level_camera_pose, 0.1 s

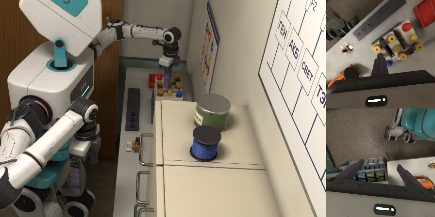R -157 965 938, 0 100 0, 23 0 97, 128. L 114 1047 1622, 0 100 0, 44 0 90, 0. Base. Camera 1253, 5 59 81, 100 -9 0
R461741484500600500523500597128 L528762656500600500544500590000 B500500500

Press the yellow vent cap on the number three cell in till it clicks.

L516757654500600500544500590037
